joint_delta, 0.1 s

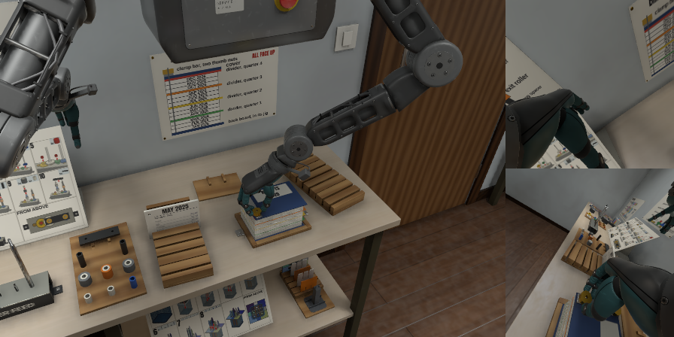R joints -35 37 -55 106 -3 -23 -16, 8 -51 114, 2 -1 -100, 23 97 -1, 17, tips 14 31 124, 24 65 126, 6 60 123, -10 43 56. L joints -54 35 13 135 18 -45 22, 284 348 295, 0 0 -100, -100 0 0, 96, tips 15 12 123, 21 -106 124, 4 -106 125, -13 -107 122. Torso joints 680. Base. Camera -777 295 915, 73 -31 -61, -39 -92 0

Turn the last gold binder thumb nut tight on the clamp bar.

R666545353502733428247506t500495500i500503500m500503500r500500500 L499499499499499501500500 B500500500
